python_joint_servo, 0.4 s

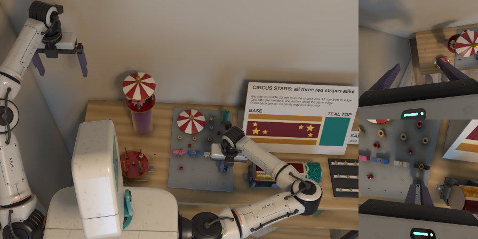R joints 85 72 -101 113 -98 76 -135, 392 -347 29, 0 0 -100, -4 -100 0, 13. L joints 133 14 -132 44 -42 103 -160, 559 215 398, 0 0 -100, 0 -100 0, 128. Torso joints 333. Base. Camera -253 -147 1483, 51 -1 -86, 2 -100 3
right.servo_j([1.479, 1.252, -1.762, 1.976, -1.712, 1.327, -2.353])
right.gripper.move(0.013)
left.servo_j([2.320, 0.237, -2.304, 0.762, -0.733, 1.794, -2.798])
left.gripper.move(0.128)
torso.move(0.333)
base.move(0.000, 0.000, 0.000)

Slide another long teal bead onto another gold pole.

right.servo_j([1.539, 1.266, -1.709, 2.006, -1.652, 1.421, -2.351])
right.gripper.move(0.000)
